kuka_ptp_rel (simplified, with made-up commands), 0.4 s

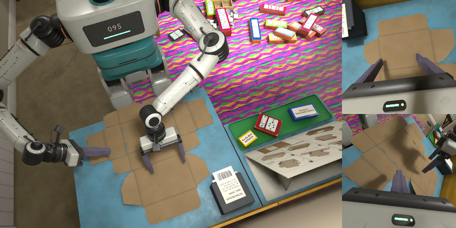R joints 70 63 -81 95 -58 63 -111, 458 -191 78, -2 69 -72, 77 47 43, 0. L joints 93 12 -109 83 -110 66 -101, 579 26 44, 40 0 -91, 1 -100 0, 120. Torso joints 340. Base. Camera 811 48 917, -45 6 -89, 30 95 -9

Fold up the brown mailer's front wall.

R: PTP_REL {A1 -5.07, A2 13.03, A3 -3.18, A4 25.33, A5 -4.55, A6 -13.67, A7 27.01}
R: GRIP(0.3)
L: PTP_REL {A1 2.49, A2 3.34, A3 0.77, A4 21.20, A5 -0.16, A6 7.19, A7 15.58}
